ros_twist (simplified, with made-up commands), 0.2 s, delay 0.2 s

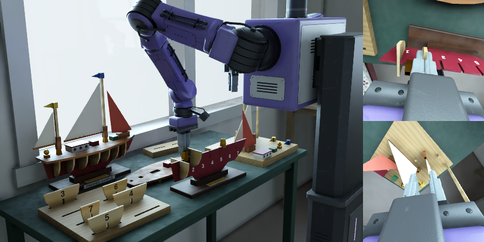R 524 -368 281, 0 0 -100, 81 -58 0, 24. L 387 131 146, 0 0 -100, -9 -100 0, 5. Base. Camera -538 1189 598, 64 -73 -24, -75 -66 -2

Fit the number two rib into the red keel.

right_twist: {linear: {x: 0.000, y: 0.000, z: 0.000}, angular: {x: 0.00, y: 0.00, z: 0.00}}
right_gripper: {position: 0.024}
left_twist: {linear: {x: -0.002, y: 0.002, z: 0.002}, angular: {x: 0.00, y: 0.00, z: 0.00}}
left_gripper: {position: 0.000}
cmd_vel: {linear: {x: 0.000, y: 0.000}, angular: {z: 0.00}}
